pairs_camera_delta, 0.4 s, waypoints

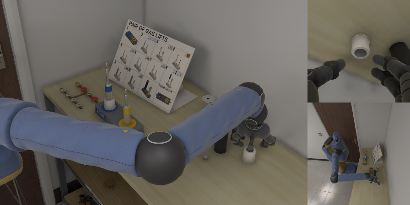R 361 145 1594, 16 44 88, -95 -19 27, 53, tips 0 -38 176, 15 37 178, -15 37 178. Base. Camera 1114, 0 -82 -57

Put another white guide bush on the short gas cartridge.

position x=-2 y=+41 z=+23 grip=+1 thumb thumb_x=+0 thumb_y=+0 thumb_z=+0 index index_x=+0 index_y=-1 index_z=+0 middle middle_x=+0 middle_y=+1 middle_z=+0 | base forward=+0 left=+0 turn_left=+0.0
